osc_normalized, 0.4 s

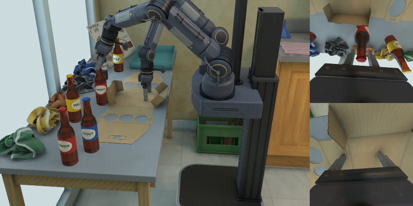R 408 -46 14, 0 0 -100, 4 100 0, 100. L 626 57 206, 38 -1 -92, 3 100 0, 39. Base. Camera 177 1523 719, 11 -90 -43, -99 -12 -1

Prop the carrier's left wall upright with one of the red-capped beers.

[0.000, 0.000, 0.000, 0.000, 0.000, 0.000, -0.82, -0.005, -0.001, 0.001, 0.000, 0.000, 0.000, 0.00, 0.000, 0.000, 0.000]
